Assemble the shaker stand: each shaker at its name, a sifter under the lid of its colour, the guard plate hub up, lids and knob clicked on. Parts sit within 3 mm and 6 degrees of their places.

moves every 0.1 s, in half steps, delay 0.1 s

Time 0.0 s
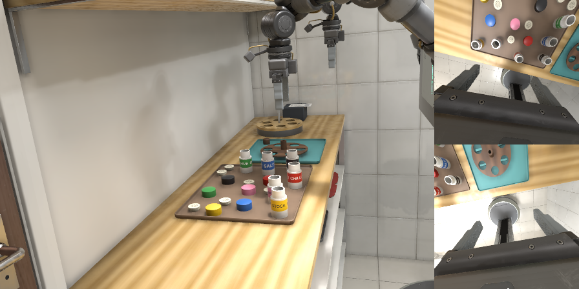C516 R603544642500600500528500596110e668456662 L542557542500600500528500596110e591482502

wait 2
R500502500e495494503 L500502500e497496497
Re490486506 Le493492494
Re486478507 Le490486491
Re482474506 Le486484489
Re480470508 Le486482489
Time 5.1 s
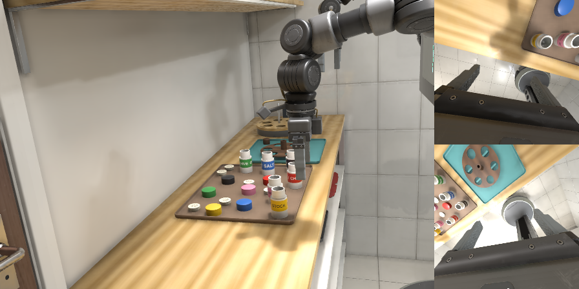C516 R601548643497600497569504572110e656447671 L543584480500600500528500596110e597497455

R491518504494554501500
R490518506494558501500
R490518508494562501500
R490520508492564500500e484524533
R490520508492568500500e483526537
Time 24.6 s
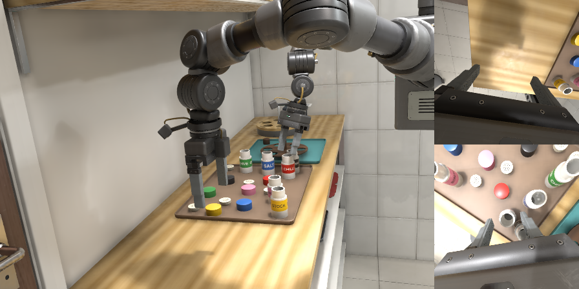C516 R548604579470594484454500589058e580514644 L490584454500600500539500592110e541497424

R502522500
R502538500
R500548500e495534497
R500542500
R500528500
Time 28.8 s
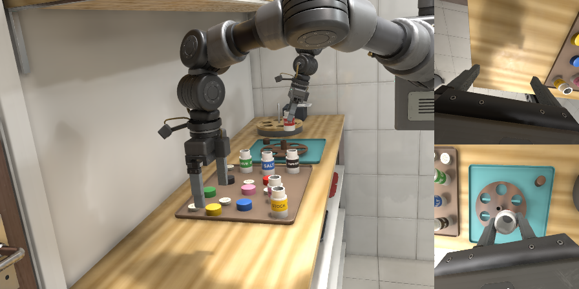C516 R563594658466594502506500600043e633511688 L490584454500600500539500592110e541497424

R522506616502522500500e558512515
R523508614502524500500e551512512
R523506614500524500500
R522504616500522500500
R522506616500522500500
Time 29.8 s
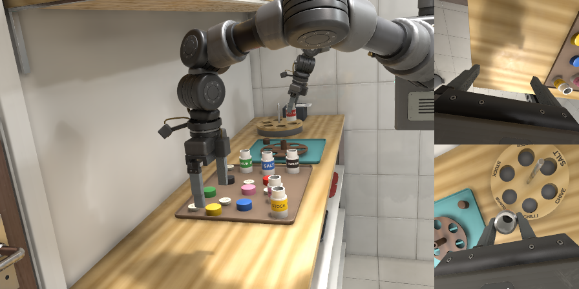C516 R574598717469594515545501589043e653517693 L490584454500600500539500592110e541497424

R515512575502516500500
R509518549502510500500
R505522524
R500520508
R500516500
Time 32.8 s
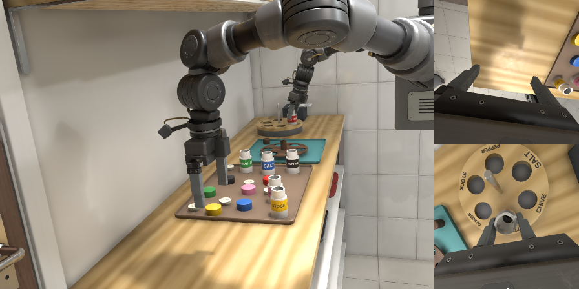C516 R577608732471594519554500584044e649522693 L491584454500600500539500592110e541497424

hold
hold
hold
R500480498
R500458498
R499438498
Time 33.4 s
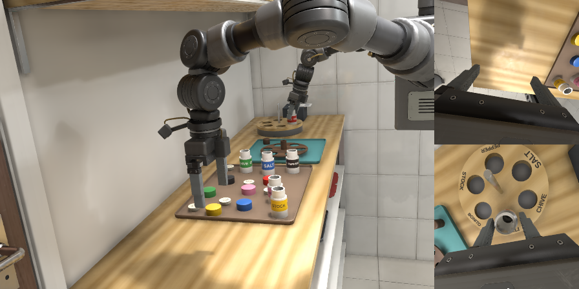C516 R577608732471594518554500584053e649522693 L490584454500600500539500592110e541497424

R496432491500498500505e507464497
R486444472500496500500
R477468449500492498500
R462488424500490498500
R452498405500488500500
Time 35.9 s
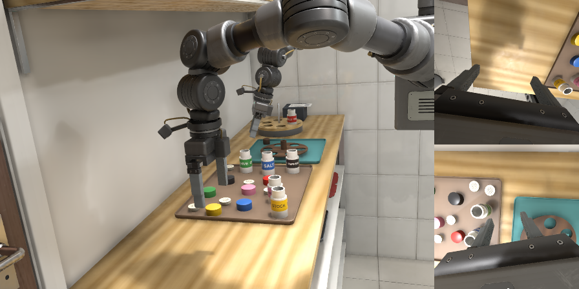C516 R522598619466594501504500600058e588512656 L490584454500600500539500592110e541497424

R467510431500490500500
R478518452500492500500
R487520475
R496522491
R500516500
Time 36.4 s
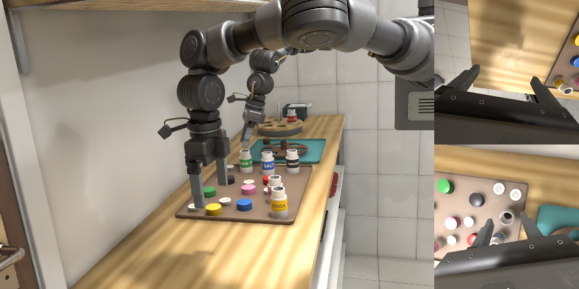C516 R514601603466594499496500600058e579515644 L490584454500600500539500592110e541497424

R500510500
hold
hold
hold
R501500502
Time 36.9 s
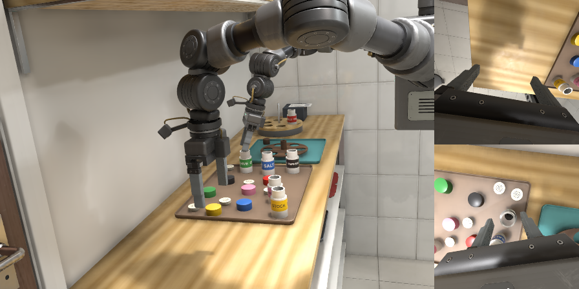C516 R514603603466594499496500600058e579517643 L490584454500600500539500592110e541497424

hold
hold
hold
R500510500
R500522500
R502540500
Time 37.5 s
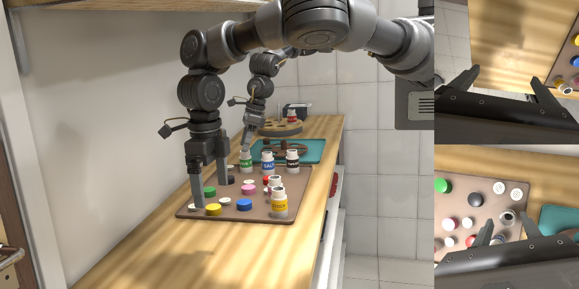C516 R514604603466594499496500600058e579517644 L490584454500600500539500592110e541497424

R501548502e498528500
R501544502e497524497
R500528502
R502514500
R502510499
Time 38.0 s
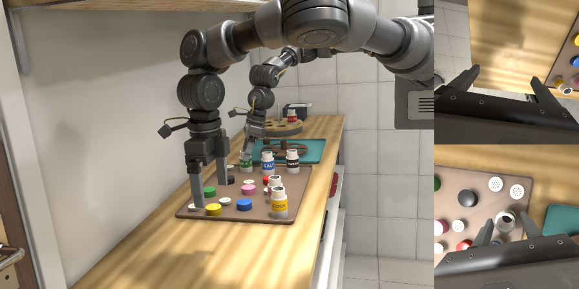C516 R514614604466594499496500600058e578523643 L490584454500600500539500592110e541497424

hold
hold
hold
R500498500500500500460
R500498500500500500460
R500498500500500500460
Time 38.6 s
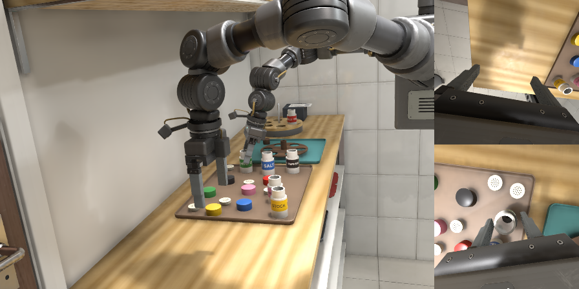C516 R514615604466594499496500600058e578524643 L490584454500600500539500592110e541497424

R502500500500500500460
R502500500500500500490
R502500500500500500490
R500500500500500500490
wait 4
R501482502
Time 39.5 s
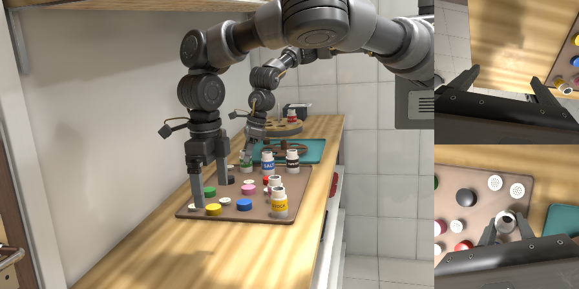C516 R514615603466594499496500600041e578524643 L490584454500600500539500592110e541497424

R504462507
R511454525500504500500
R520460546498508500500
R530468573498514500500e540474558
R541474596500516500500e550476569
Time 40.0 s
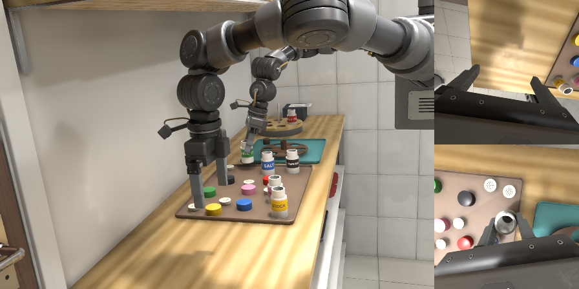C516 R517606610466594499500500600041e581519648 L490584454500600500539500592110e541497424

R545478607500518500500e557480573
R547478609500520500500e565482575
R547478607500520500500e565482566
R547478607500518500500e568486563
R547478607500518498500e567486557
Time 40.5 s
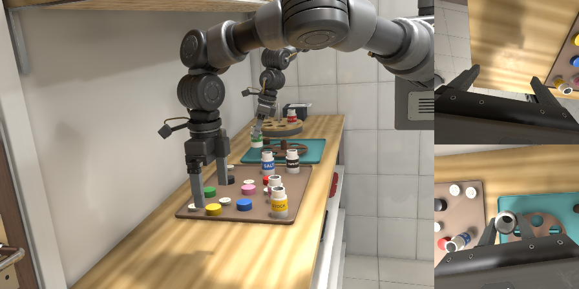C516 R528601637466594505516501599041e596514666 L490584454500600500539500592110e541497424

R547480609500518498500e570488553
R548478610500518500500e571490549
R547478607500518500500e572492545
R547478605502520500500e569492539
R547478607502520500500e568492534
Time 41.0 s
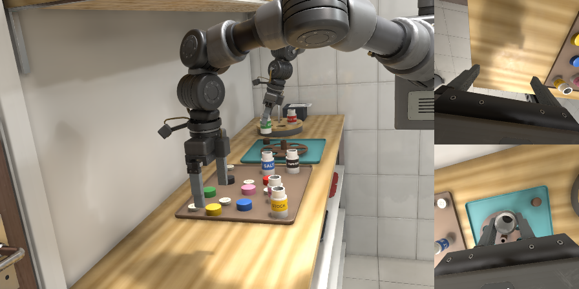C516 R541595665468594510532501595041e615511679 L490584454500600500539500592110e541497424

R547478607500518500500e565492529
R547476609500518500500
R547478607500520500500
R547478607500520500500
R547478607500518500500
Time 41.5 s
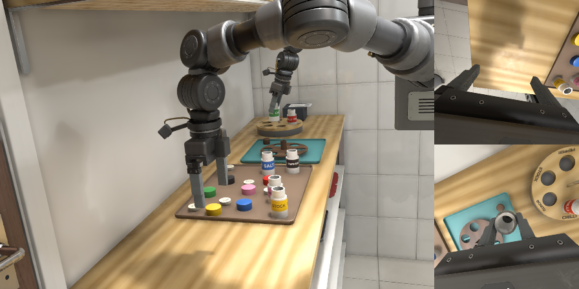C516 R553590693470594516548501588041e631510687 L491584454500600500539500592110e541497424

R547478607502518500500e539494511
R547478607502522499500
R547480607502524499500
R547486607500520500500
R547490607500516500500
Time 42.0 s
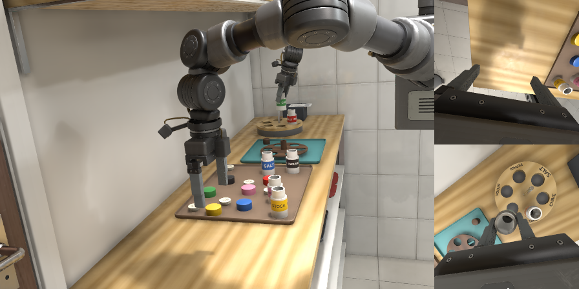C516 R565585721474594521563500578041e641510690 L490584454500600500539500592110e541497424

R547494605502516500500
R545498599502516500500e490500498
R536506582502514500500
R525516561502512500500
R514540536
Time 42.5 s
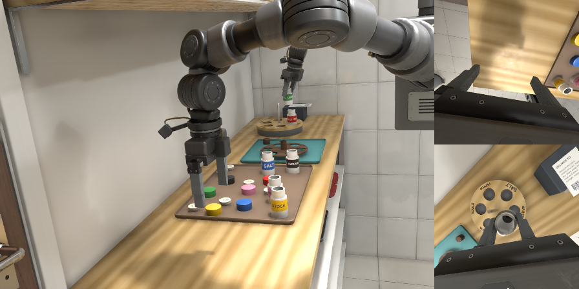C516 R576585745476594524572501569041e640511690 L491584454500600500539500592110e541497424

R507562516
R503570505
R502566500
R500546500500500500500
R500530498
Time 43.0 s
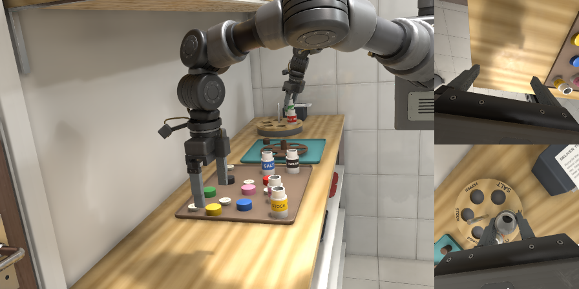C516 R577600749477594525574500567041e638520690 L490584454500600500539500592110e541497424

R499516498
R500510498
R500504500
R500502500
hold
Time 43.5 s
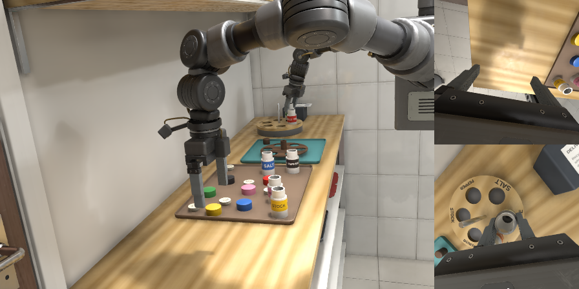C516 R577604749477594525574500567041e637523690 L490584454500600500539500592110e541497424

hold
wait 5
R500502498
R502504499
R502506499
R502506500
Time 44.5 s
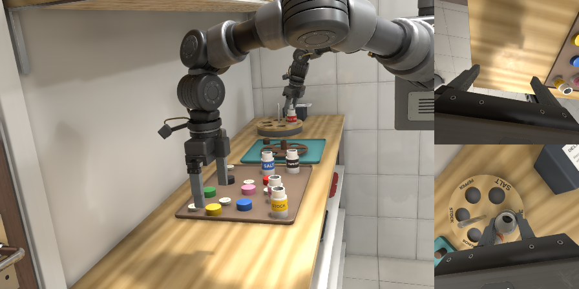C516 R577605748477594525574500567041e637523690 L490584454500600500539500592110e541497424

R500510500
R500510500
R500512500
R500510500
R500508498
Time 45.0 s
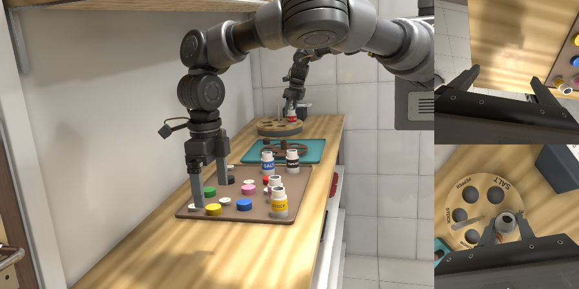C516 R577608748477594525574500567041e637524690 L490584454500600500539500592110e541497424

R500504500
R500502500
hold
hold
R502502500500500500512
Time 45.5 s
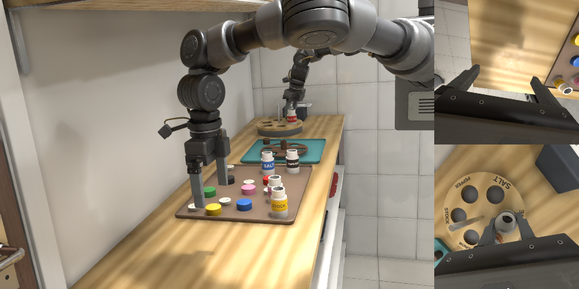C516 R577608748477594525574500567041e637525690 L491584454500600500539500592110e541497424

hold
hold
hold
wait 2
R500478500
R500456500
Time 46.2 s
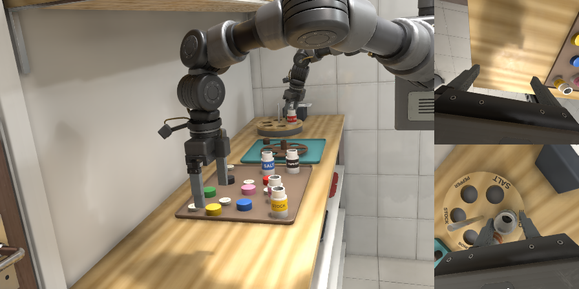C516 R578609748477594525574500567053e637525690 L490584454500600500539500592110e541497424

R499436496e506460499
R497432487500500500505e510458500
R492446463500494500500e522466503
R488470438500488500500e534476506
R482490410498484500500e536486506
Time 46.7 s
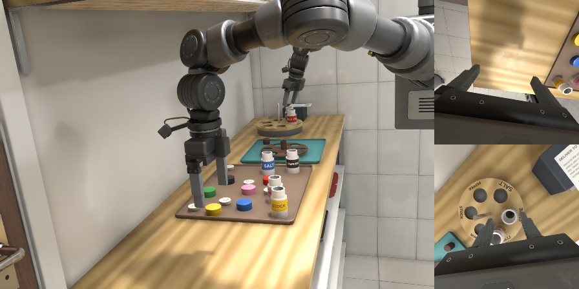C516 R577595745476594525573500568058e640517691 L490584454500600500539500592110e541497424

R478496392498482500500e532490505
R474500381500484500500e522494503
R474500383500484500500e512494501
R474502383498480500500e498498500
R474502383498476500500e492496498
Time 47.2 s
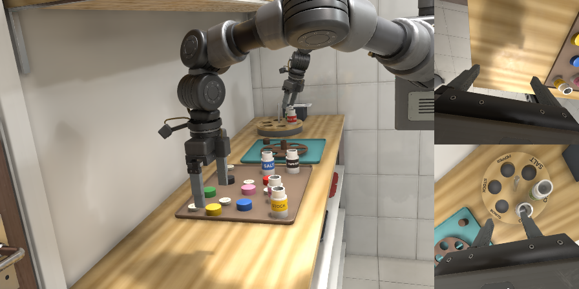C516 R571594718473594522562499578058e648514692 L491584454500600500539500592110e541497424

R474506381498476500500e482494496
R474504381498478500500e473492494
R472504381498478500500e465492492
R472504381500478500500e459494491
R475504379500478500500e450492486
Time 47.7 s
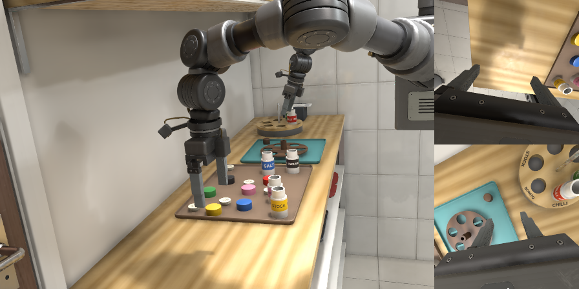C516 R564594689470594516546500589058e642513690 L491584454500600500539500592110e541497424

R474504381498480500500e439488480
R474502381498480500500
R474502381498480500500
R475502379498478500500
R476504382500478500500
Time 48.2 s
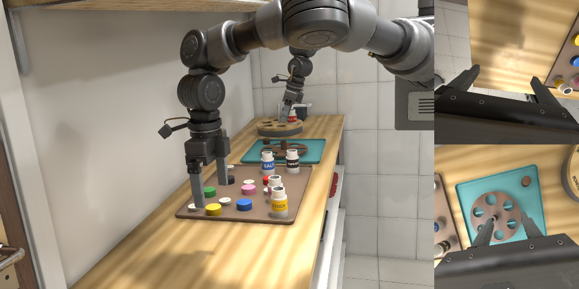C516 R558595658467594510529500596058e626510685 L491584454500600500539500592110e541497424

R476502382500480500500e417488452
R476502382500480500500e415486443
R474502381498480500500e416492437
R476504382498480500500e421496434
R476502382500478500500e421496426
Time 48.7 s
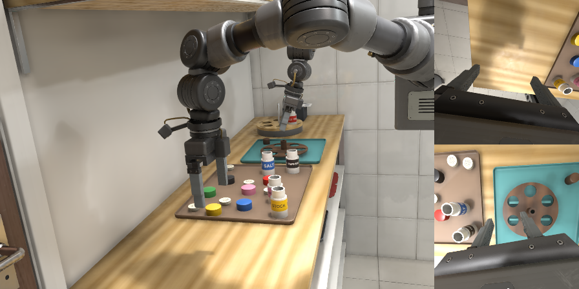C516 R551596627466594504511500599058e605508672 L490584454500600500539500592110e541497424

R476502382500478500500e425498423
R476502382500480500500e429500418
R474502381498480501500e434500411
R476502382500480502500
R476502382500480500500
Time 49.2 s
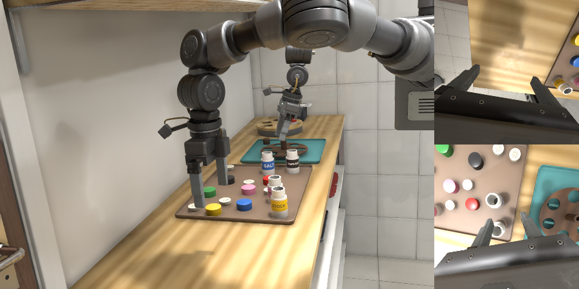C516 R545597597466594498493500600058e586508651 L490584454500600500539500592110e541497424

R477502380500478500500
R476502382498478500500
R476504382498480500500e464506406
R476502384500480502500e470502401
R476502382500480502500e474506400
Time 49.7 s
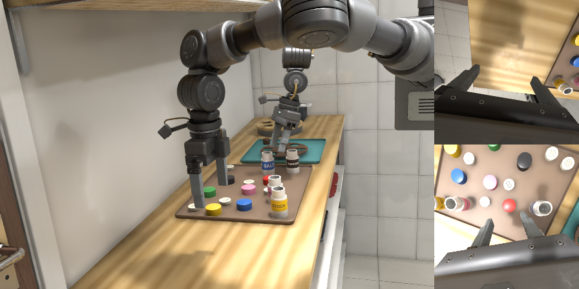C516 R538598566468594491475500597058e573510627 L490584454500600500539500592110e541497424

R478502382500480500500e480510401
R479502388500480500500e487510407
R481504397500482502500e492510410
R485508423500486502500e496514436
R491516451500490502500e496526462
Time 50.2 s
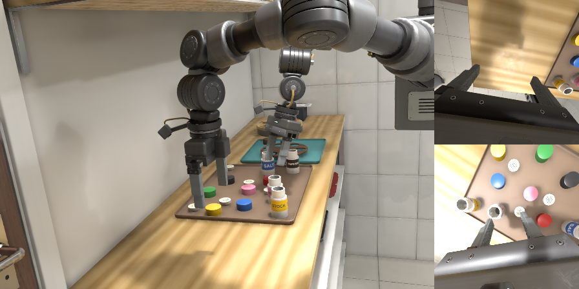C516 R532598537469594486458500591058e569511602 L490584454500600500539500592110e541497424

R495520476e496532483
R497522493e497532497
R500516498498500500500e497526503
R500510500e498512500
Re500504502
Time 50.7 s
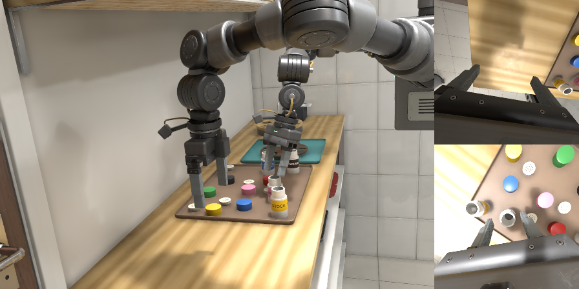C516 R531603530470594484454500589058e568519596 L490584454500600500539500592110e541497424

hold
hold
hold
hold
R500510500
R500522500
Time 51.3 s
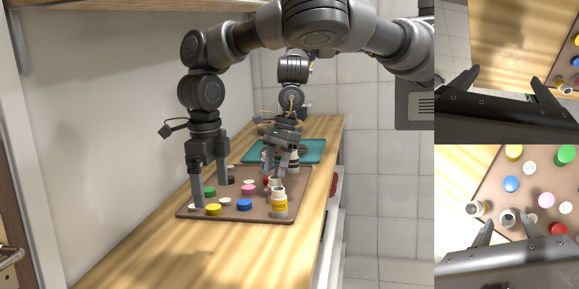C516 R531604530470594484454500589058e568519596 L490584454500600500539500592110e541497424

R502540500
R502548500
R501542502
R500528500
R500516500
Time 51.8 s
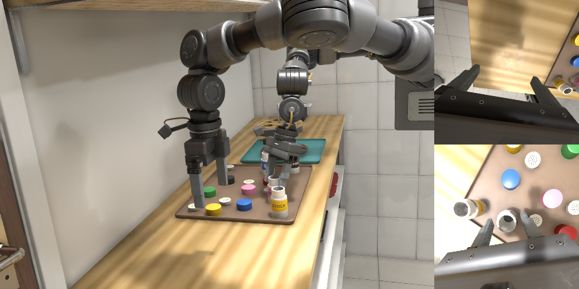C516 R531613530470594484454500589058e567526596 L490584454500600500539500592110e541497424

R502508500
hold
hold
R500500500500500500460
R500500500500500500460
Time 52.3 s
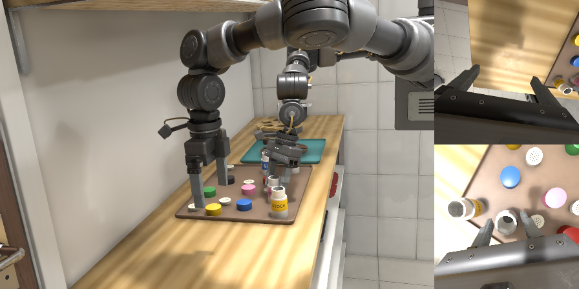C516 R531615530470594484454500589058e567528596 L490584454500600500539500592110e541497424

R500500500500500500460
R500500500500500500460
R500500500500500500490
R500500500500500500490
R500500500500500500490
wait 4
R501482502
R503462507e500468508
R504450526500502500500e500458525
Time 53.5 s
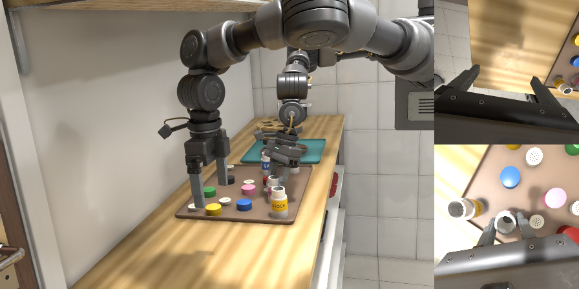C516 R531614530470594484454500589043e567527596 L490584454500600500539500592110e541497424

R508452547500506500500e502464546
R513458577500508500500e505468575
R514462598500510500500e510468591
R516464608500510500500e516468598
R517464611500512498500e522470600
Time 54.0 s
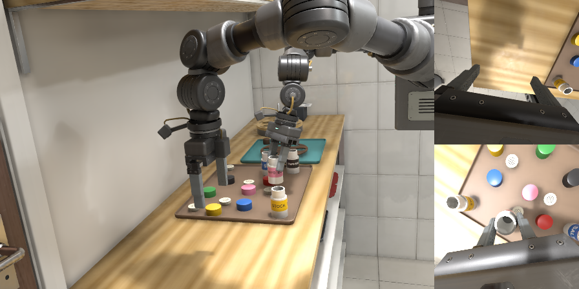C516 R533603544469594486459500591043e568518610 L490584454500600500539500592110e541497424

R518466609500512498500e528470599
R518464609500512500500e534470594
R518466609500512500500e540472593
R517468611500512500500e545476590
R517478611500512498500e550486594
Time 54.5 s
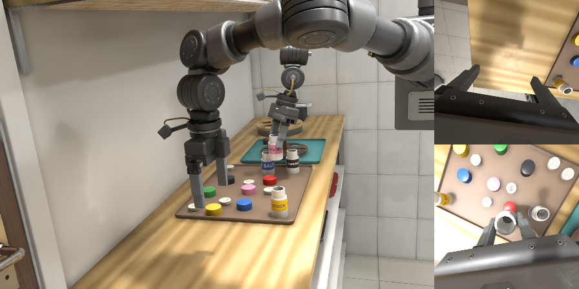C516 R538594572467594489468500595043e576510635 L490584454500600500539500592110e541497424

R517486611500510500500e555494591
R517494613500510500500e560498588
R519500613500508500500e565502585
R518504615500512498500
R519506613500514500500
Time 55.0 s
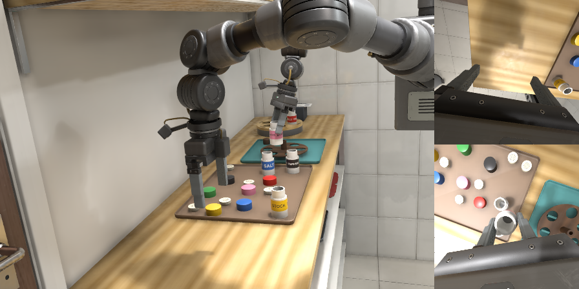C516 R542590601466594492477501597043e591508659 L490584454500600500539500592110e541497424

R518508615502514500500
R519506613502512500500
R517506613500512500500e575506556
R517506611500512500500
R519506613500512500500
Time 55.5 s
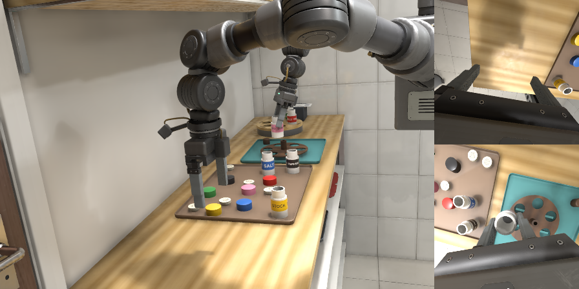C516 R547592630466594496488500599043e610512677 L490584454500600500539500592110e541497424

R519506613500512500500
R519508613500512500500
R519508611502512500500e560506526
R519506613502512500500
R517504613500512500500
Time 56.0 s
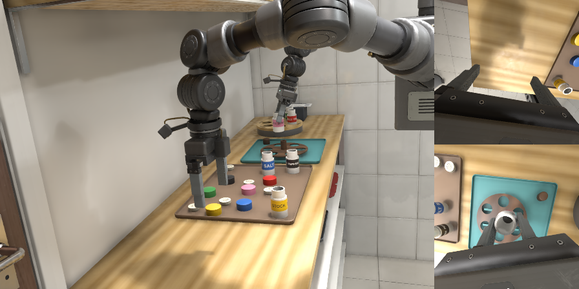C516 R552595660466594499499500600043e628515687 L491584454500600500539500592110e541497424

R519506613500512500500
R519508613500512500500
R519508613502512500500
R519506613502512500500e521500505
R519504611502512500500
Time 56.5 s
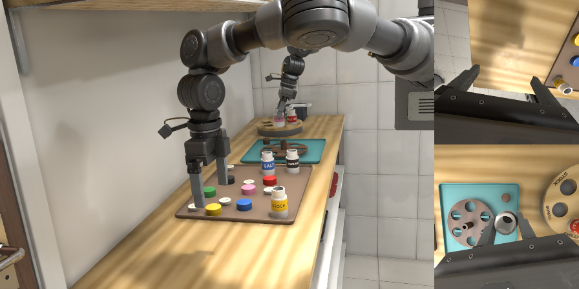C516 R556596689466594502509501600043e640518691 L491584454500600500539500592110e541497424

R517504611502512500500
R516506606500512500500
R515508596500512500500
R511512575502510500500
R509518551502506500500
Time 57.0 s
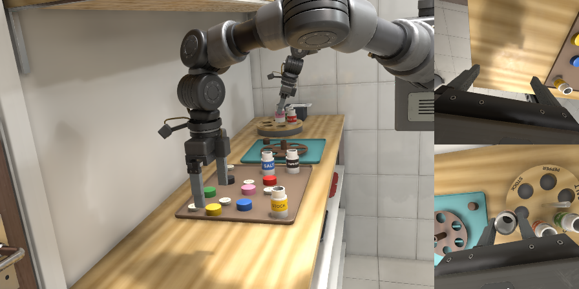C516 R561598716466594506519501598043e641519691 L491584454500600500539500592110e541498424

R504522528
R502520509
R500516500
R500508500
R500504500
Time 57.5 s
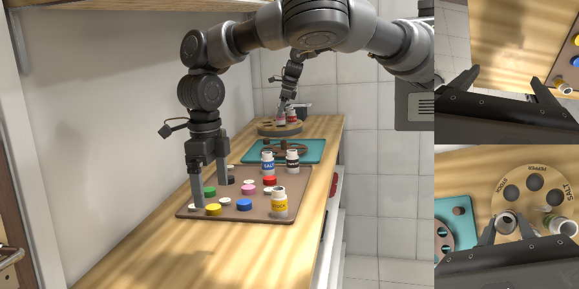C516 R562603724467594507522500598043e639522691 L490584454500600500539500592110e541498424

R500502498
R500502498
hold
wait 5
R500500500
R500502500
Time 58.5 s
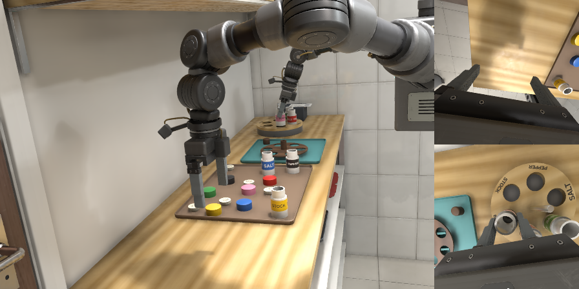C516 R562604723466594507522500598043e639523691 L490584454500600500539500592110e541498424

R500506500
R500508500
R500508500
R500508500
R502510500
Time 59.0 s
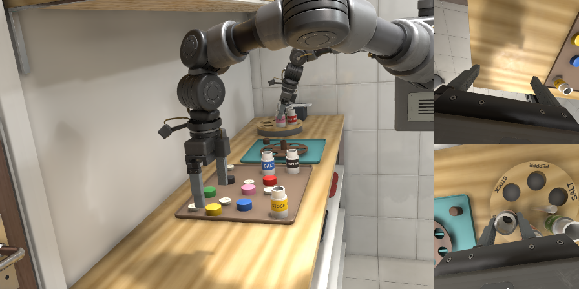C516 R562606724466594507522500598043e638524691 L490584454500600500539500592110e541498424

R502512500
R502510500
R500506500
hold
hold
R500500500500500500510
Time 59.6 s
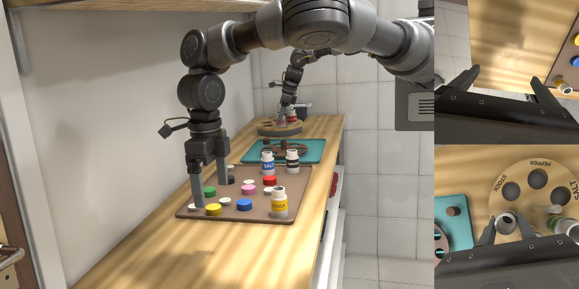C516 R562609724466594507522500598043e638525690 L491584454500600500539500592110e541498424

hold
hold
hold
hold
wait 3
R500480500e502484500
